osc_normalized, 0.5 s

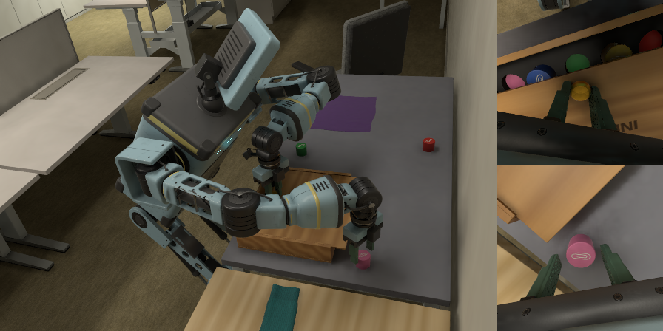R 661 -143 49, -1 0 -100, 38 93 0, 58. L 342 -31 85, 1 0 -100, 37 93 0, 27. Base. Camera 912 -1029 1017, -45 69 -57, 88 46 -13

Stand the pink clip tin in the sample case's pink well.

[0.006, -0.003, -0.072, 0.000, 0.000, 0.000, -0.04, 0.000, 0.000, 0.000, 0.000, 0.000, 0.000, 0.70, 0.000, 0.000, 0.000]
